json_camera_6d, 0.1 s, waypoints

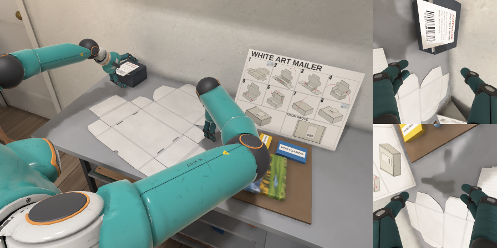R 124 0 936, 26 42 87, -57 79 -22, 105, tips 0 -62 146, 12 60 147, -12 60 147. L -257 -228 1129, 41 18 90, 49 -87 -4, 104, tips 0 61 146, 12 -60 147, -12 -60 147. Base. Camera 1503, 5 -74 -67
{"right": {"position": [0.124, 0.000, 0.936], "rotation": [0.783, 0.437, -0.443, -0.567, 0.794, -0.219], "gripper": 0.105, "thumb": [0.000, -0.062, 0.146], "index": [0.012, 0.060, 0.147], "middle": [-0.012, 0.060, 0.147]}, "left": {"position": [-0.257, -0.228, 1.129], "rotation": [-0.770, -0.459, 0.443, 0.492, -0.869, -0.045], "gripper": 0.104, "thumb": [0.000, 0.061, 0.146], "index": [0.012, -0.060, 0.147], "middle": [-0.012, -0.060, 0.147]}, "base": [0.000, 0.000, 0.000]}

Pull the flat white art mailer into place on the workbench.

{"right": {"position": [0.124, 0.000, 0.937], "rotation": [0.778, 0.444, -0.445, -0.575, 0.788, -0.219], "gripper": 0.105, "thumb": [0.000, -0.062, 0.146], "index": [0.012, 0.061, 0.147], "middle": [-0.012, 0.061, 0.147]}, "left": {"position": [-0.256, -0.220, 1.136], "rotation": [-0.771, -0.460, 0.441, 0.492, -0.870, -0.047], "gripper": 0.105, "thumb": [0.000, 0.062, 0.146], "index": [0.012, -0.060, 0.147], "middle": [-0.012, -0.060, 0.147]}, "base": [0.000, -0.001, 0.001]}
